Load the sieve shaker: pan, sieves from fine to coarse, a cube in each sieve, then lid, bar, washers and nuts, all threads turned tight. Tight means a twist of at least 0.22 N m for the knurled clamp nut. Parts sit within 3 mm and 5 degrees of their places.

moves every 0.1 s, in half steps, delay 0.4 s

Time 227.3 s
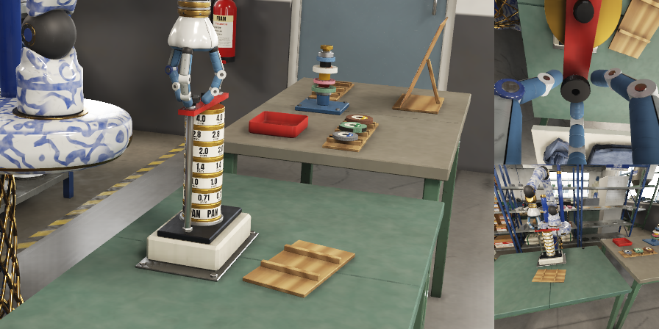C516 R479577625500600500582500443038t500473647i523514647m477514647e419479667

R500500500502382500500
R500500500502380500500
R500500500500382500500
R500500500500380500500
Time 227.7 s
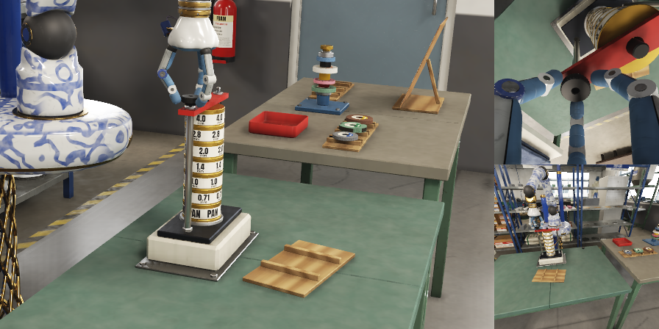C516 R479577625500600500599500516038t500473647i523514647m477514647e418479665

R500500500500380500500
R500498500502382500500
R500498500502382500500
R500500500500386498500
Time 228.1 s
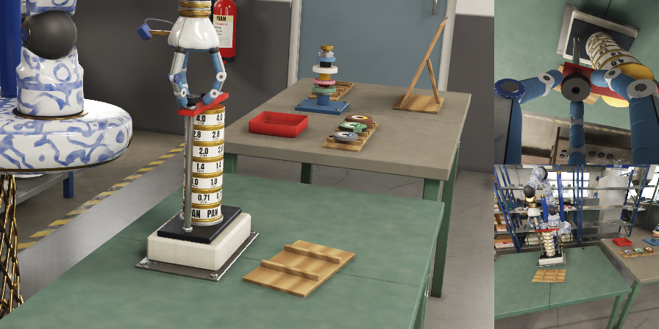C516 R479578625500600500542500591038t500473647i523514647m477514647e417479664

R500500500500428498500
R500500500500472500500
hold
hold
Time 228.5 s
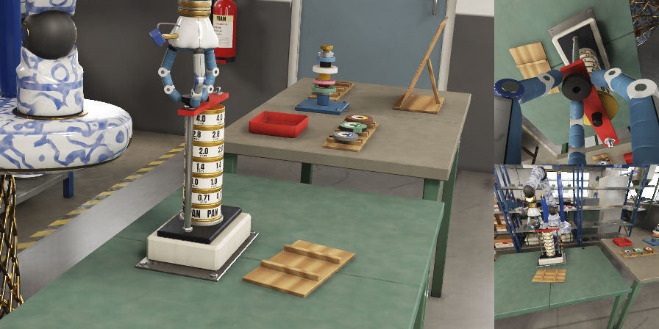C516 R479577625499600500468499595038t500473647i523514647m477514647e416479662

R500498500500504500500t500504500i498498500m503498500
R500498500500506500500t500507500i496497500m504497500
R500500500500508500500i496497500m505497500
R500500500500518500500t500502499i499500500m505497500
